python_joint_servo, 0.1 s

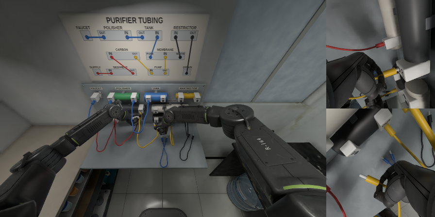R joints 79 12 -114 66 106 -43 129, 553 53 151, -6 86 -51, 13 -50 -85, 0, tips 15 32 90, 16 46 91, 6 37 53, -9 36 47, -18 35 43. L joints 47 41 -54 83 76 -57 143, 608 141 217, 45 -85 -28, 6 -28 96, 0, tips 14 -33 89, 16 -46 92, 6 -38 53, -9 -36 47, -18 -35 43. Torso joints 851. Base. Head 0 44. Camera 135 2 746, 72 0 -69, 0 -100 0
right.servo_j([1.381, 0.212, -1.985, 1.153, 1.848, -0.751, 2.247])
right.gripper.move(0.000)
right.move_thumb(0.015, 0.032, 0.090)
right.move_index(0.016, 0.046, 0.091)
right.move_middle(0.006, 0.037, 0.053)
right.move_ring(-0.009, 0.036, 0.047)
right.move_little(-0.018, 0.035, 0.043)
left.servo_j([0.819, 0.709, -0.949, 1.456, 1.325, -0.999, 2.491])
left.gripper.move(0.000)
left.move_thumb(0.014, -0.033, 0.089)
left.move_index(0.016, -0.046, 0.092)
left.move_middle(0.006, -0.038, 0.053)
left.move_ring(-0.009, -0.036, 0.047)
left.move_little(-0.018, -0.035, 0.043)
torso.move(0.851)
base.move(0.000, 0.000, 0.000)
head.move(-0.001, 0.759)

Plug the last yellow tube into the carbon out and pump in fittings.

right.servo_j([1.376, 0.207, -1.981, 1.140, 1.854, -0.756, 2.236])
right.move_thumb(0.020, 0.059, 0.067)
right.move_index(0.023, 0.018, 0.065)
right.move_ring(-0.009, 0.036, 0.046)
left.servo_j([0.869, 0.669, -0.972, 1.397, 1.284, -1.037, 2.492])
left.gripper.move(0.001)
left.move_thumb(0.020, -0.059, 0.067)
left.move_index(0.023, -0.018, 0.066)
left.move_middle(0.006, -0.037, 0.053)
head.move(-0.003, 0.760)
